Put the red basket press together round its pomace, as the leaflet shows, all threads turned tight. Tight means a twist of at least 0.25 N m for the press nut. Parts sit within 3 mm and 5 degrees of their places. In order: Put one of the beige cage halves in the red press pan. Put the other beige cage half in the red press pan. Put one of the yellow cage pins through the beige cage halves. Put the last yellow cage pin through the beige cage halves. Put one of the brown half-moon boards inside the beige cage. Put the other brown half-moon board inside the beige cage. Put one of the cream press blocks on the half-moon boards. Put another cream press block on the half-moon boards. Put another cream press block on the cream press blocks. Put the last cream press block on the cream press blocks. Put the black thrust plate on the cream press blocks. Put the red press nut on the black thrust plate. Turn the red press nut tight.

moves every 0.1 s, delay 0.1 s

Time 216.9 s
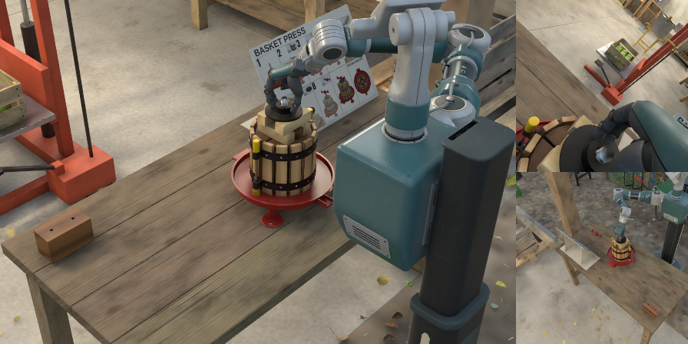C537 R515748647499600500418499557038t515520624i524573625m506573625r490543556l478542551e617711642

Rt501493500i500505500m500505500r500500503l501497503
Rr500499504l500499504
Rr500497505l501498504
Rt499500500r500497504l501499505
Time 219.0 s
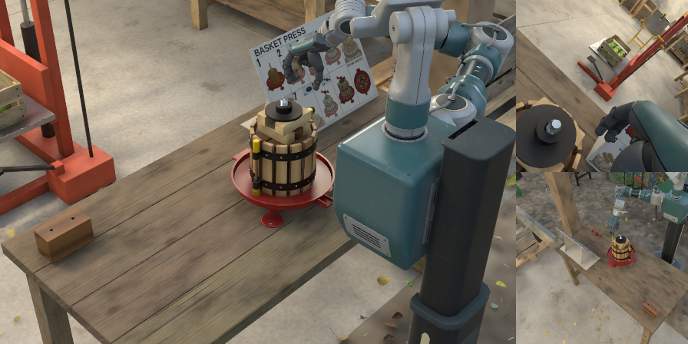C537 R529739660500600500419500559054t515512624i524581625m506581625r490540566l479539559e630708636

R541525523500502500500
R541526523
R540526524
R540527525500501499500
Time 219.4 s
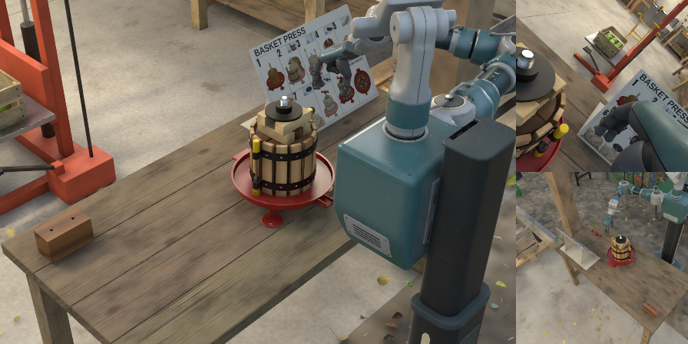C537 R548751671499600500420500560054t515512624i524581625m506581625r490540566l479539559e644709627

R539527525500502499500
R539528525
R538529525501501500500
R538529525501502500500
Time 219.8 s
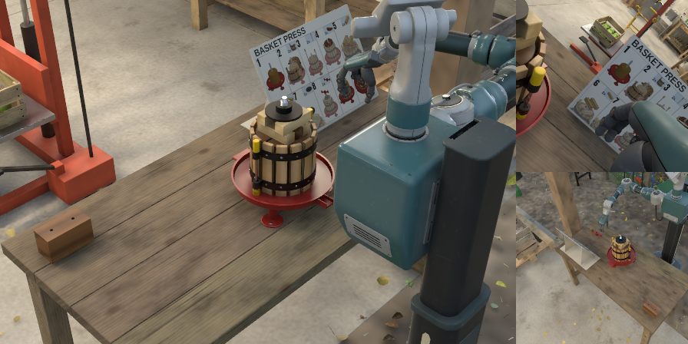C537 R566763682500600500421500562054t515512624i524581625m506581625r490540566l479539559e651708620

R538529525e503502498
R538529525500501500500e500504501
R537529525500501500500e497504504
R537529524
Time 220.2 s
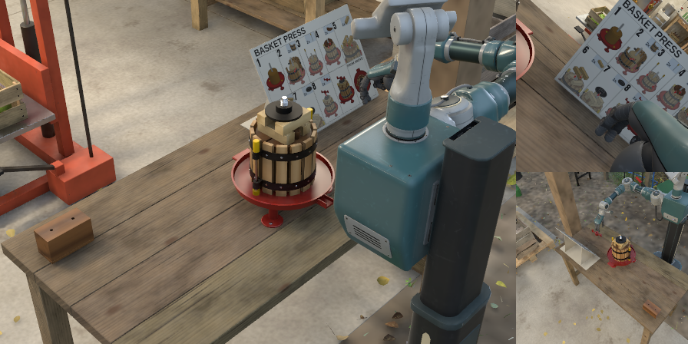C537 R583776694500600500423500563054t515512624i524581625m506581625r490540566l479539559e653709618

R536530524501501499500
R533532521501502499500
R527533517
R516530510
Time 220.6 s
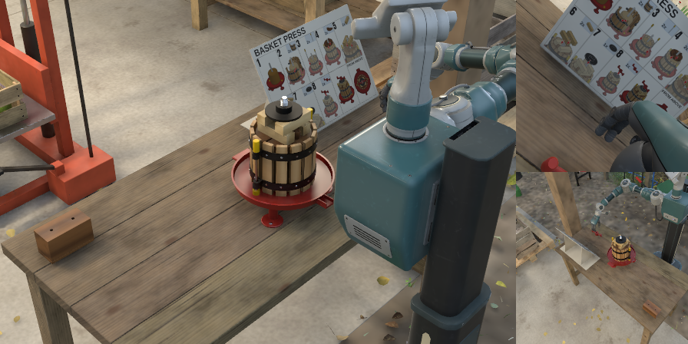C537 R599790705500600500424500565054t515512624i524581625m506581625r490540566l479539559e650711621

R506523503
R501512499
R500503498
hold
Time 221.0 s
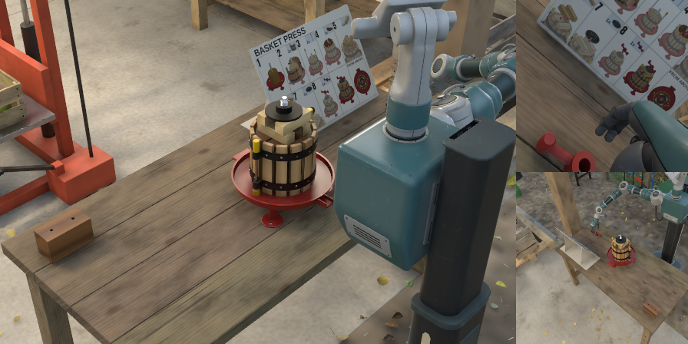C537 R604800708501600500424500565054t515512624i524581625m506581625r490540566l479539559e646713625

hold
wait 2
R498498498
R498497498
hold
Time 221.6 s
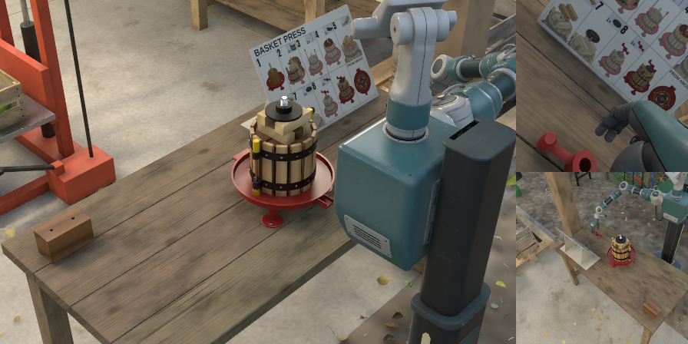C537 R603801708501600501424500565054t515512624i524581625m506581625r490540566l479539559e646713625

hold
hold
R502504497499501501500
R504510496
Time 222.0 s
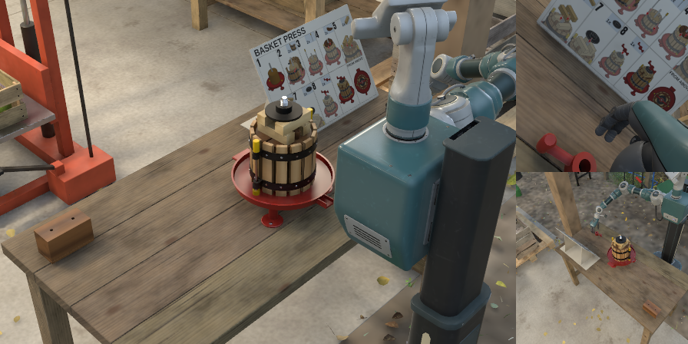C537 R603800708500600500424500565054t515512624i524581625m506581625r490540566l479539559e646713625

R503515497
R501517497
R500516498
R500513498
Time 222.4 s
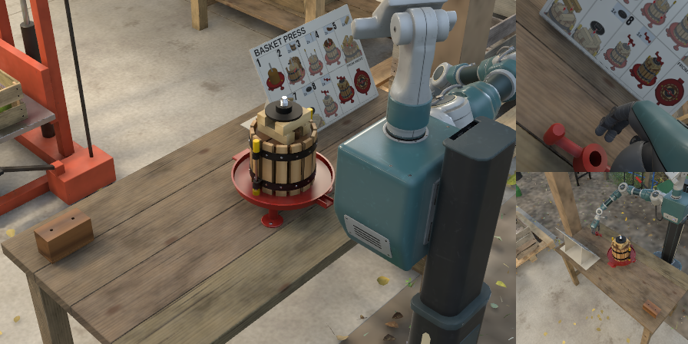C537 R605808707500600500425500566054t515512624i524581625m506581625r490540566l479539559e644715626

R499507498
hold
hold
Rt500504500i500497500m500498500
Rt500509500i500491500m500492500
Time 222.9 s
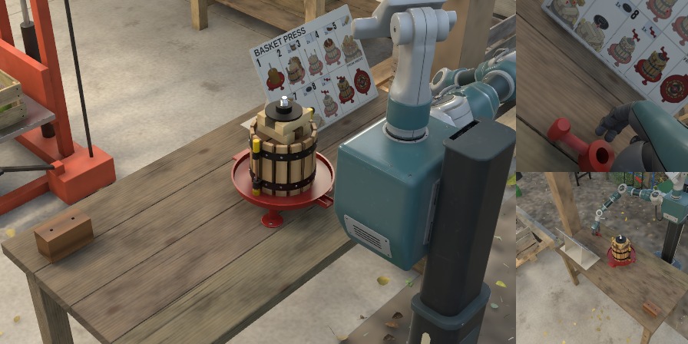C537 R605811707500600500425500566054t515512624i524581625m506581625r490540566l479539559e643717627

R500499499t500512500i500488500m500488500
Rt500511500i500488500m500488500
Rt500510500i500495500m500490500
Rt500499500i499499500m500500499
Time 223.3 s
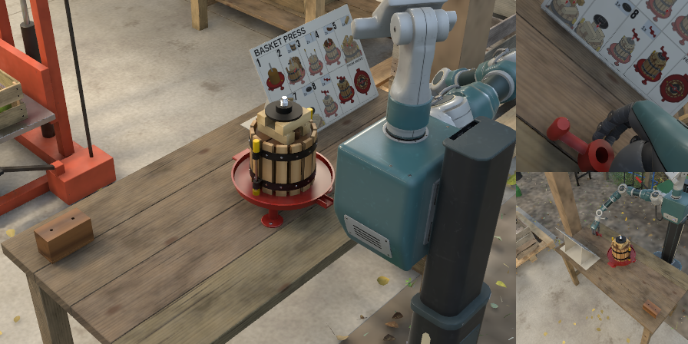C537 R605811707500600500425500566033t515522624i524570626m506570625r490540566l479539559e643717628

Rt501506499i499497499m500498499r500500499
Rt501513496i499493498m500495497r500500497l500500498
Rt501518496i499491498m500493498l501500497
Rr500500497
Rt501517496i499490498m499492498r500500497l501501497
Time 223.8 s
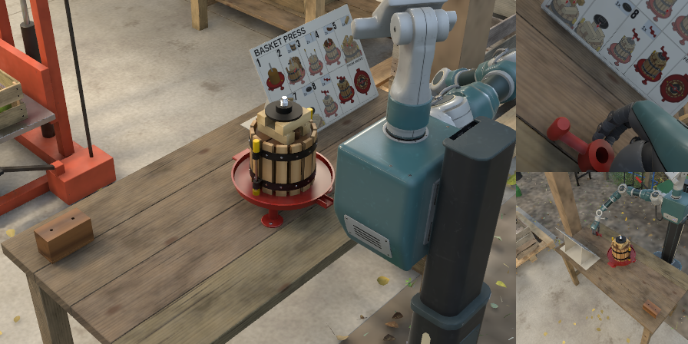C537 R605811707500600500425500566031t515523624i524569625m507569625r490540564l479539557e643717628

hold
Rr500500497l500500498
R499497498r499500497l500500498
R498492498
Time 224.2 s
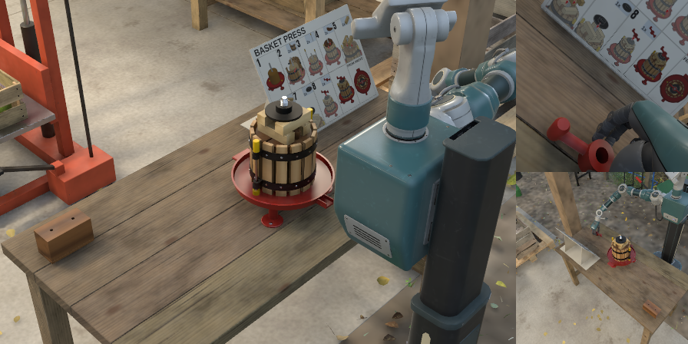C537 R605811707500600500425500566031t515523624i524568626m506569625r491540561l479540554e643717628

R497485497r500501497l500501498
R492479493500498500500
R486475489500495500500
R479471485500494500500
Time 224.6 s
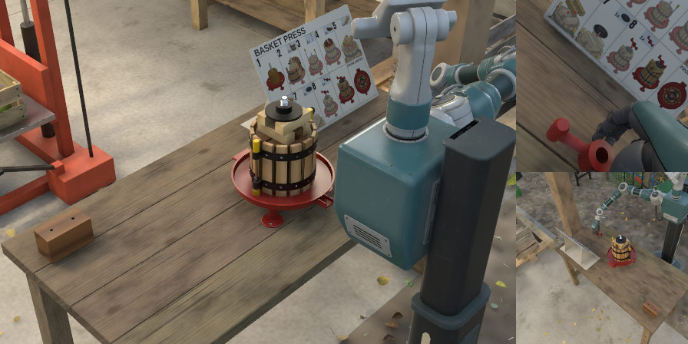C537 R602805705500600499423500564031t515523624i524568626m506569625r490541557l479540552e645715626

R475469482500493500500r499501499l500501499
R470466479500491501500
R467463477500490501500
R466462476500490500500
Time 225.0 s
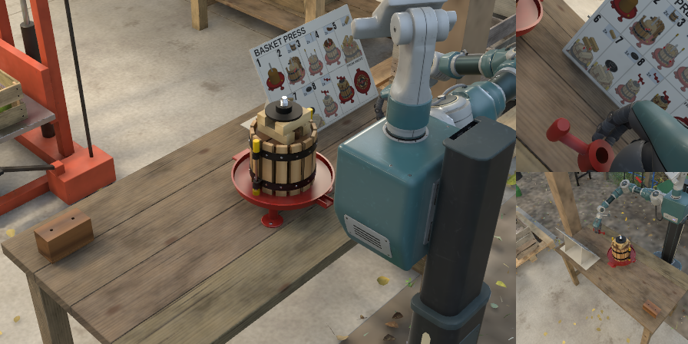C537 R590792698499600500416500554031t515523624i524568626m506569625r490542556l478541551e649711622

R466461476500490500500
R465461475500490500500
R465461475500490500500
R466461476499490501500
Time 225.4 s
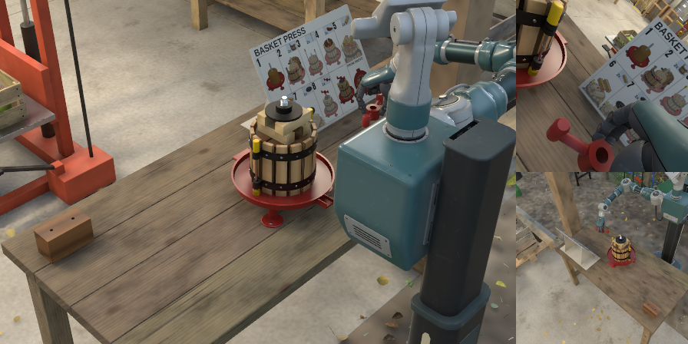C537 R575776688500600500409500541031t515523624i524568626m506569625r490542556l478541551e651709620

R465462476499490501500
R465463475500489500500
R464463474500489500500
R464464474500489500500
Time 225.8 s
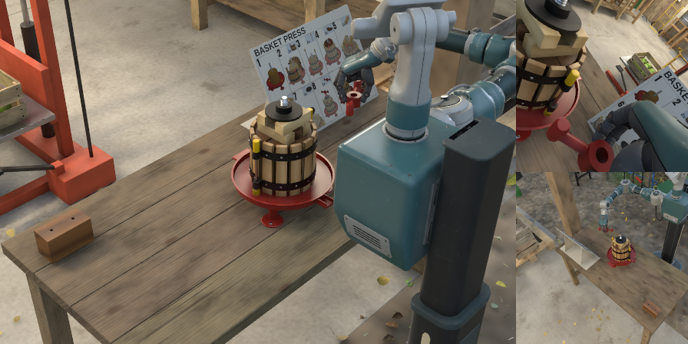C537 R560760678500600500403500526031t515523624i524568626m506569625r490542556l478541551e648710623

R463465474500489501500
R463467474499489501500
R463467473499489500500
R462467473500489500500
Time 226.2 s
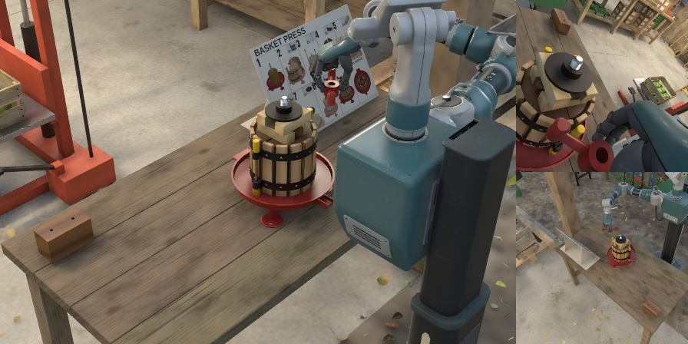C537 R545747668499600499401499511031t515523624i524568626m506569625r490542556l478541551e640711630

R461468473500489500500
R461470472500489500500
R462473472500489500500
R465480472500491501500
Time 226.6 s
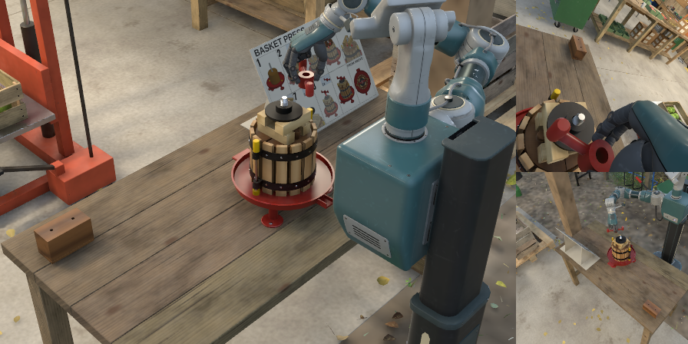C537 R528734657500600499400500494031t515523624i524568626m506569625r490542556l478541551e626711639

R469489474500493501500
R480500483500496500500
R491509492500498500500
R498508496
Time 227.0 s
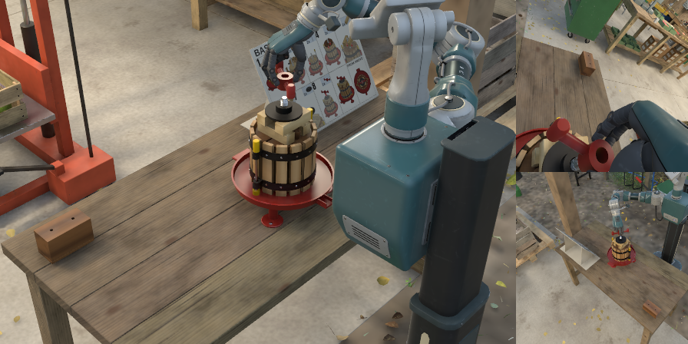C537 R515730647500600498401500483031t515523624i524568626m506569625r490542556l478541551e613711643

hold
hold
hold
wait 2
R501499499
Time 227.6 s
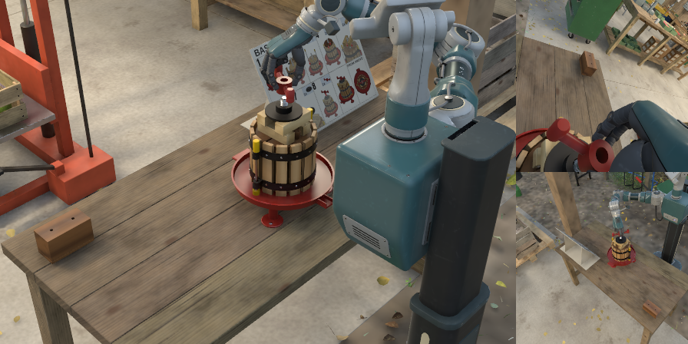C537 R514732647500600498401499483031t515523624i524568626m506569625r490542556l478541551e613712643

hold
hold
hold
R500503498501500501500
R500507498501500502500
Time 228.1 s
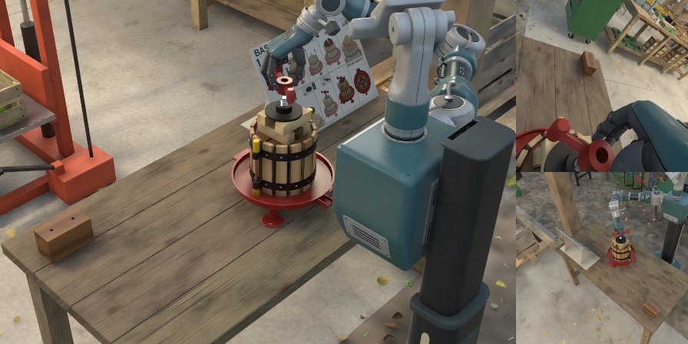C537 R515732647499600498401499483031t515523624i524568626m506569625r490542556l478541551e613712643

R500508498
R500507498501500501500
R500507498
R500505498
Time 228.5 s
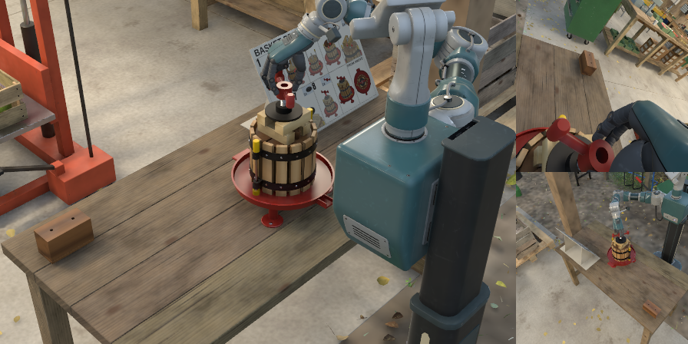C537 R515736647497600499402497483031t515523624i524568626m506569625r490542556l478541551e615713643

R500502498
hold
hold
R499501499500508500500
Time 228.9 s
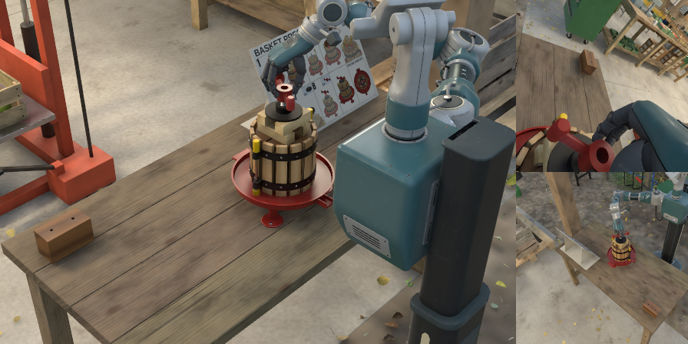C537 R515737647497600500402497483031t514523624i524568626m506569625r490542556l478541551e616714642

R499501499499517500500
R500501499499528500500
R500501499499537500500t504518496i498491498m501492498r500501499
R500501499499544500500
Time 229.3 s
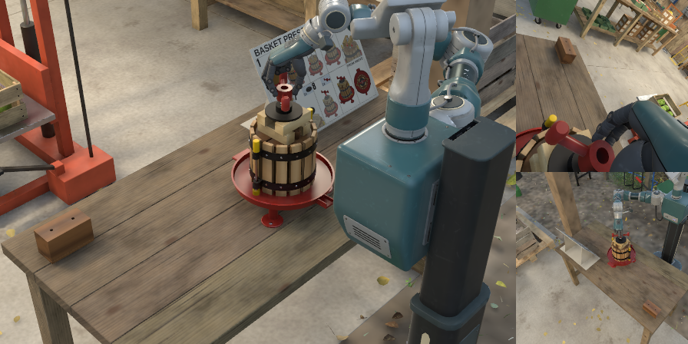C537 R515737647497600499401497514030t514522624i524567625m506569625r490542556l478541551e618713642

R500501499499548500500
R499501498499550500500e478494507
R499501499499552500500
R500500499499546500500
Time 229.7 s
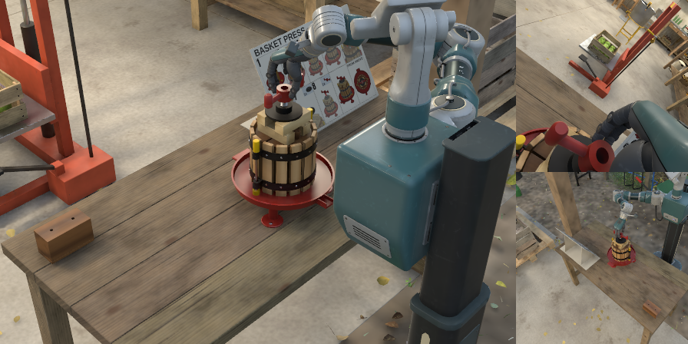C537 R515737647496600499435498576030t515523624i524567626m507569625r490543556l478541551e613711643

R500500498500536499500
R500500498500525499500
R500500499500517499500
R500500499500509499500
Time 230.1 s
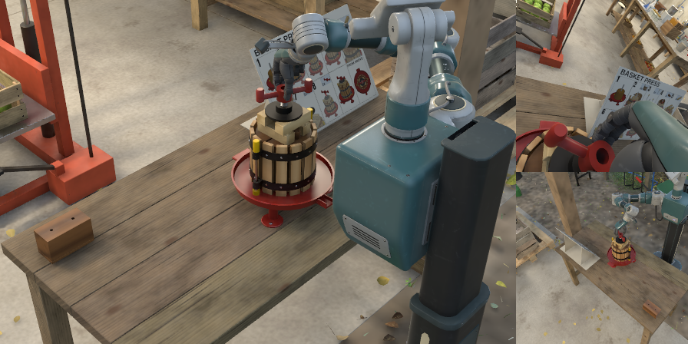C537 R515738647496600500478499597030t515522624i524567626m507568625r490543556l478541551e600710646

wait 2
R500501498t502511498i499495499m500495499
Rt500502500i500499500m500499500
Rt500499500i500501500m500501500
Rt500499500i500501500m500501500
Rt500498500i500502500m500502500
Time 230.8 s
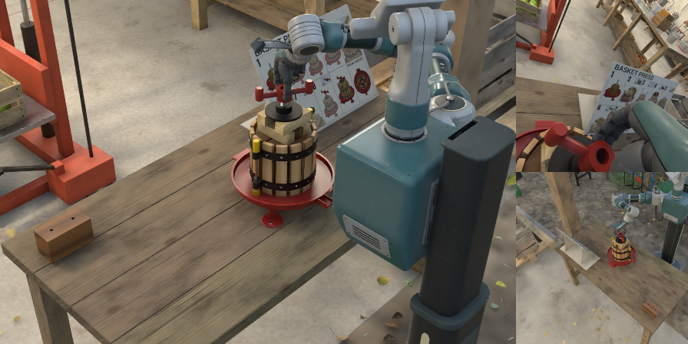C537 R515738647497600500483499598033t515521625i524568626m507569626r490543556l478541551e597710646

Rt500498500i500503500m500503500
Rt500493500i500509500m500508500r500499502l500499501
Rt500495500r500499503l500499503
Rt500498500r500498507l501498506
Rl500500504
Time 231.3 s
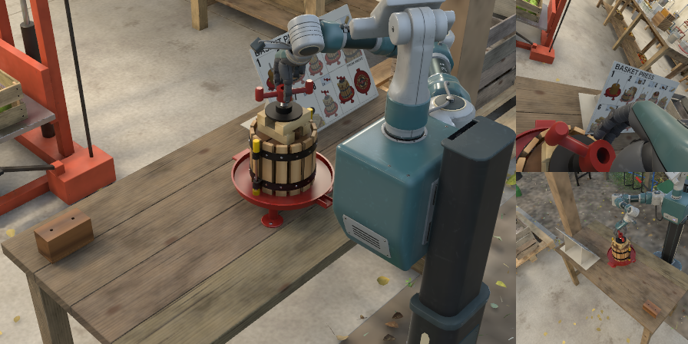C537 R515738647497600500482500598046t515515625i524576626m507577626r490542557l478541552e597710646

Rr500500503l500500502
Rr500500502l500500502
R500495499m499500500r500500502
R500486499r500500502
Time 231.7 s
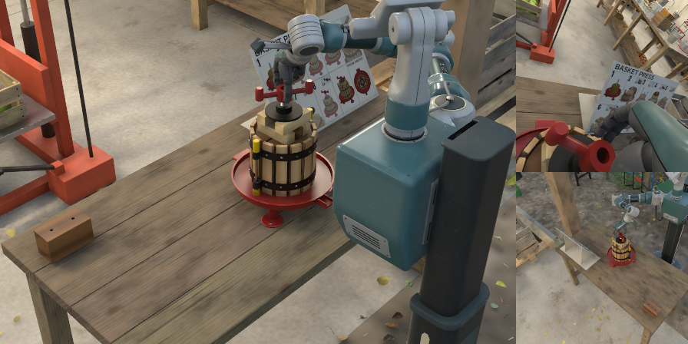C537 R515738647497600500482500598048t515516625i524578626m507578626r490541563l478540556e597710646

R501479499500498500500r500500502l501500502e507478499
R503480501500492500500
R506484504500487500500
R507491505500483499500
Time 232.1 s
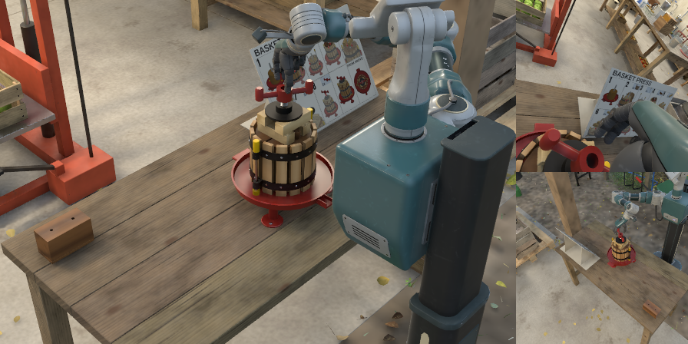C537 R515732647497600500480500598047t515516625i524578626m506578626r490540565l479540559e599704646

R507495506500481499500
R507498505500481499500
R507498505500481500500
R507498505500481500500
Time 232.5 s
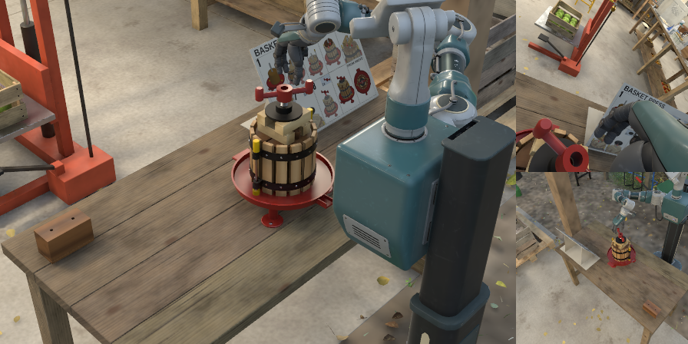C537 R518728651499600499452500588047t515516625i524578626m506578626r490540566l479540559e609705644

R507497505500482500500
R507497505500482500500
R507497505501481500500
R507497506501481500500
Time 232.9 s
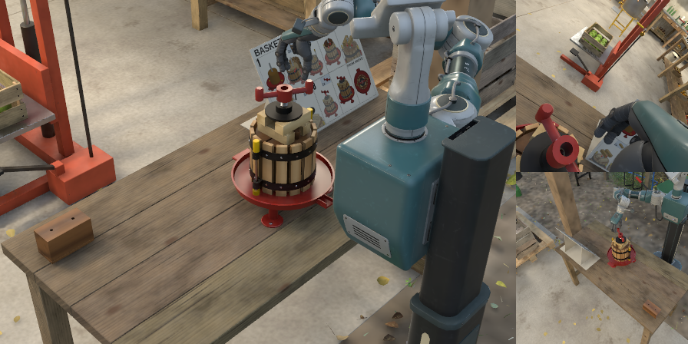C537 R521727653499600499429500571047t515516625i524578626m506578626r490540566l479540559e617706642

R507498505500481499500
R507498505500481499500
R506497505501482500500
R506498504501483500500
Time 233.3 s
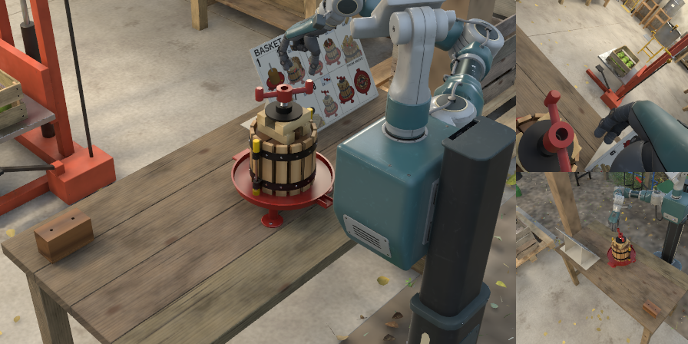C537 R525726656500600499412500547047t515516625i524578626m506578626r490540566l479540559e623707640

R505498503500487500500
R503498501500494500500
hold
hold
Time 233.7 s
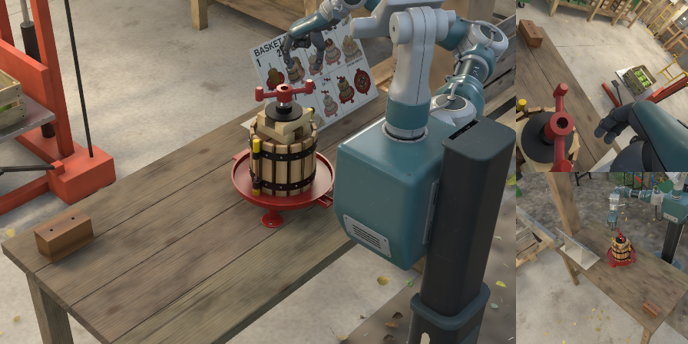C537 R527726658500600500405500530047t515516625i524578626m506578626r490540566l479540559e625708639

hold
Rt510505501i500508500m500502500r500500501
Rt538524495i501526497m500517502r500499512l500500502
Rt552546480i502545487m500542498r498516542l498503524
Rt541562463i502549477m499560485r493563551l490531544
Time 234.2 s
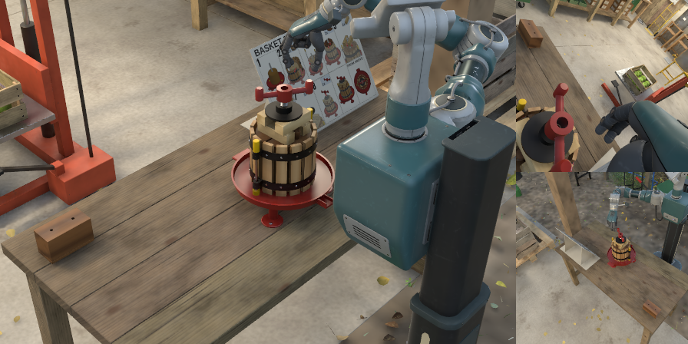C537 R527726658500600500405500530049t530522625i525588626m506583627r490540569l479540560e625708639

Rt505565455i501538475m498549480r493597522l484570531
Rt488545467i500520484r495585488l482578499
Rt490519485i500506494m499510491r499535485l490544488
Rt495504498i498494506m500502498r500509493l498513492
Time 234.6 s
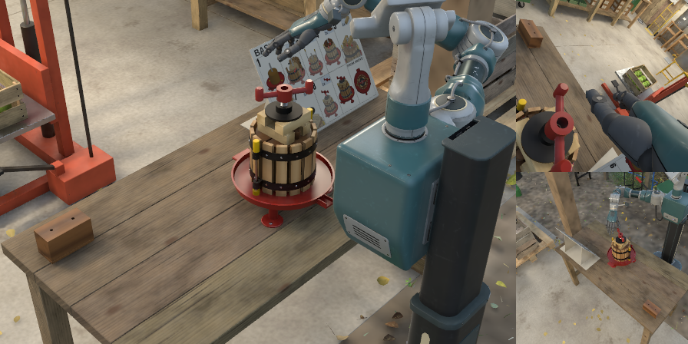C537 R527726658500600500405500531032t565596579i526641600m505645610r483630610l463603600e625708639

Rt498489508i492467524m499474514r501485510l500498502
Rt490476513i491434528m500421511r503442514l502474512
Rt479462510i494424518m502403473r506409485l511435501
Rt468456497i498444503m502431451r506424453l515429471
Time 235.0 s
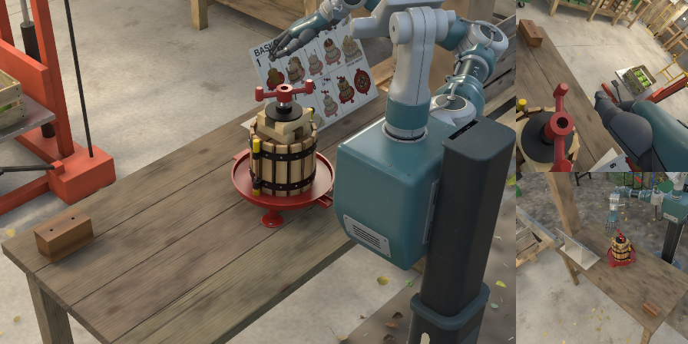C537 R527726658500600500405500530005t556591585i519609623m504613624r484615617l462609597e625708639

Rt474467492r504464453l511454457
Rt486482494l507487471
Rt493493498i500496499m500499496r500499493
R500500499t497497499i500497499r500501495l501501496
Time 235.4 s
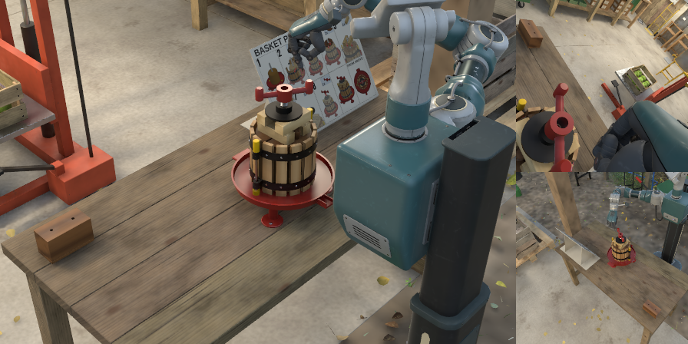C537 R527726658500600500405500531000t524547582i517553626m506544576r490540571l477538564e625708639

R500508499t498498499i500496499
R500517499500499500500i501496499
R501521497l500500499
R503519494
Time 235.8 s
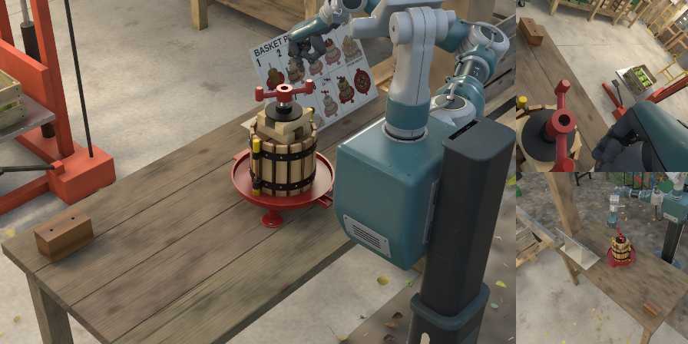C537 R527728659500600500405500530000t521544581i517550625m506543574r490541566l478539560e626709639

R506512490
R508504486
R509500480
R508500471
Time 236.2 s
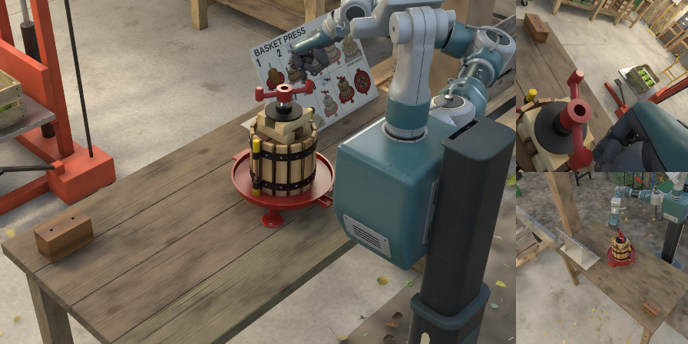C537 R528735656500600500405500530000t521544581i518548624m506543574r490541566l478539560e630710637

R501500462
R490499455
R476499458
R464500467e461499518
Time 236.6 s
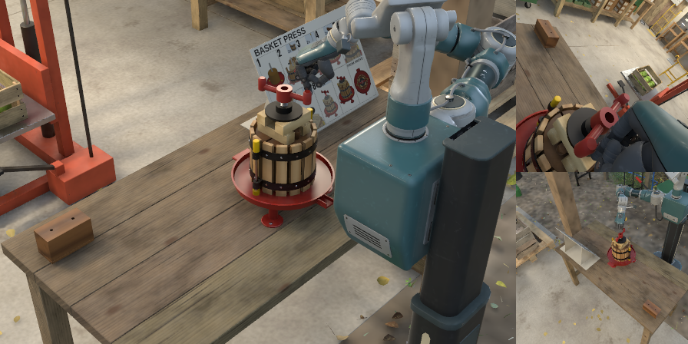C537 R529735640500600500405500530000t521544581i517548625m506543574r490541566l478539560e631710636

R456501482i499500500e453499519
R452500497e452500516
R456500514
R463499528
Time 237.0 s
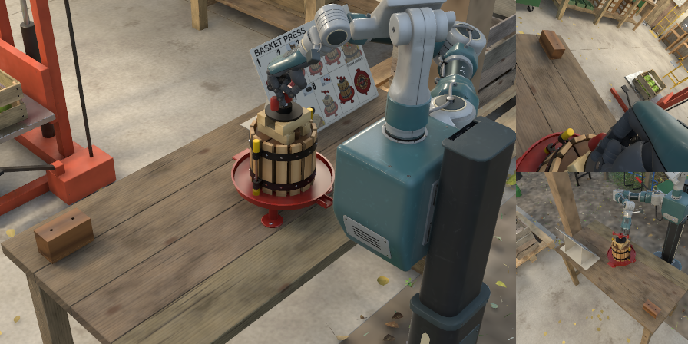C537 R513736632500600500404501530000t521544581i517547624m506543574r490541566l478539560e611710644

R476500539i499501500
R490500545
R507500545
R522500541
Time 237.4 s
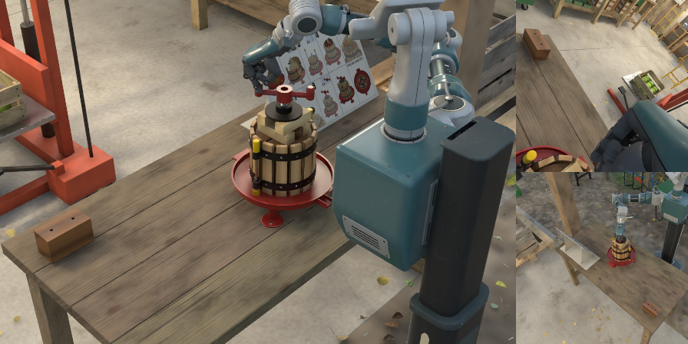C537 R500736646501600499404501530000t521544580i517546624m506543574r490541566l478539560e601711646

R535500530501500500500i499503501
R544499518e541499490
R547499501i499503501e544496487
R546500485i499502501e546496483
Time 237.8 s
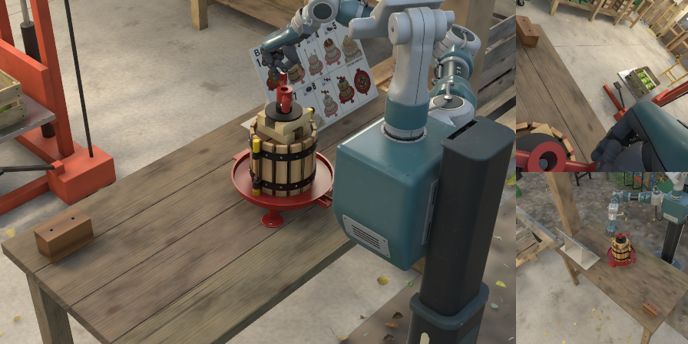C537 R514736663500600500404500530000t521544580i517548624m506543574r490541566l478539560e614712643

R537500470
R527499459
R511500453
R496500451i500499500
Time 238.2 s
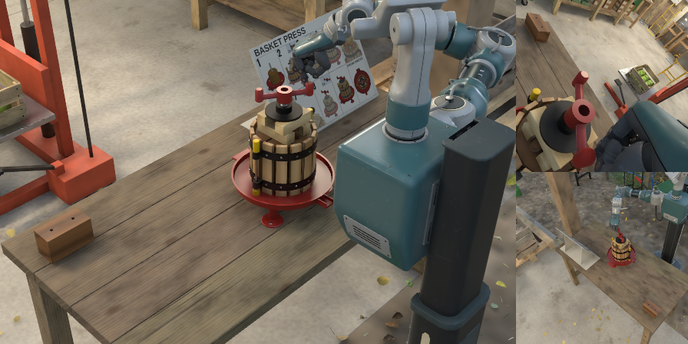C537 R530736652500600501405500530000t521544580i517549625m506543574r490541566l478539560e631710636

R479501456
R466500464
R457500478
R453500493e453499517
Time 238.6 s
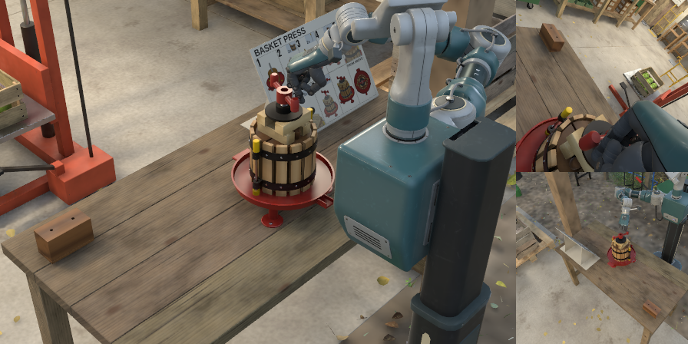C537 R525736635500600500405500530000t521544580i517548625m506543574r490541566l478539560e623711640

R455500510
R460499524
R472500536
R486500544
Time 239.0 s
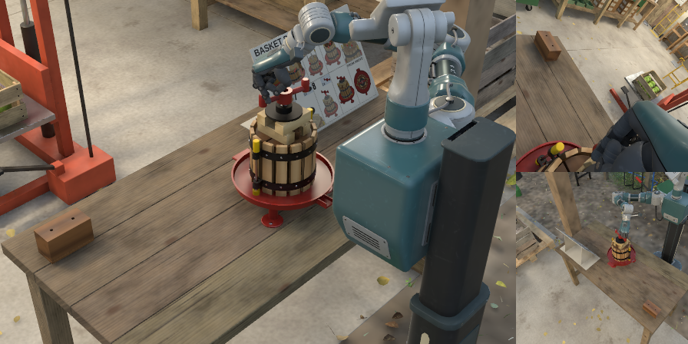C537 R503736638501600500404501529000t521544580i517547624m506543574r490541566l478539560e604711645

R503500546
R517500543
R526500532
R529499519
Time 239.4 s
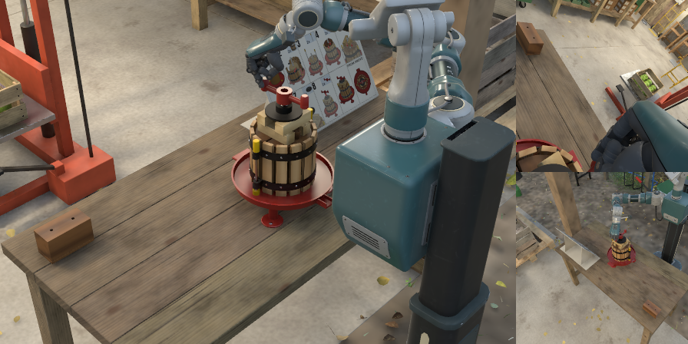C537 R502737655501600499404501529000t521544580i517548624m506543574r490541566l478539560e604712645

R524499509
R516500503
R508500500i500499500
hold
